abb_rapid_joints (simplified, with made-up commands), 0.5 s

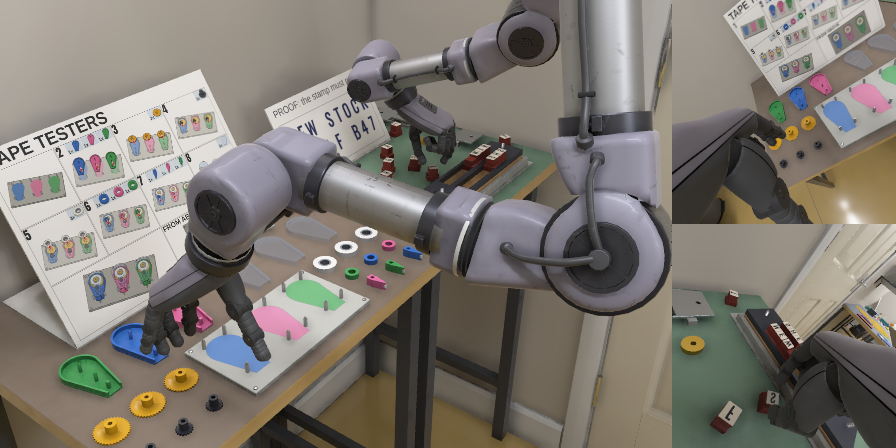R joints 7 12 64 2 -108 164, 283 -424 46, -3 -1 -100, -98 -18 3, 14, tips 15 27 124, 22 67 125, 5 44 74, -11 40 66, -27 37 59. L joints -20 22 118 23 -70 -2, 338 334 167, -19 1 -98, -96 21 19, 96, tips 15 12 123, 26 -105 124, 5 -106 125, -16 -106 122, -40 -102 103. Torso joints 683. Base. Camera -23 907 708, 31 -80 -51, -94 -35 -2
T_ROB_R: MoveAbsJ [6.7,11.7,64.0,1.5,-108.3,164.2], v10, fine, tool0;
T_ROB_R: g_MoveTo 13.6;
T_ROB_R: Set_thumb [14.6,26.6,124.0];
T_ROB_R: Set_index [22.2,66.6,125.4];
T_ROB_R: Set_middle [5.0,43.8,74.2];
T_ROB_R: Set_ring [-11.3,39.8,65.6];
T_ROB_R: Set_little [-27.0,37.2,59.1];
T_ROB_L: MoveAbsJ [-19.8,21.9,117.9,23.2,-70.3,-1.9], v10, fine, tool0;
T_ROB_L: g_MoveTo 96.0;
T_ROB_L: Set_thumb [15.0,12.0,123.1];
T_ROB_L: Set_index [25.9,-105.4,124.4];
T_ROB_L: Set_middle [5.0,-106.2,125.3];
T_ROB_L: Set_ring [-16.1,-106.4,121.7];
T_ROB_L: Set_little [-39.7,-102.0,103.2];
Set_torso [683.4];
Set_base [0.0,0.0,0.0];

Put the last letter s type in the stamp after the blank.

T_ROB_R: MoveAbsJ [7.8,11.3,59.3,1.0,-104.6,164.1], v40, fine, tool0;
T_ROB_R: g_MoveTo 6.2;
T_ROB_R: Set_thumb [14.8,31.1,124.0];
T_ROB_R: Set_index [21.5,59.7,125.5];
T_ROB_R: Set_middle [5.0,43.9,73.6];
T_ROB_R: Set_ring [-11.5,40.2,65.0];
T_ROB_R: Set_little [-27.3,37.6,58.6];
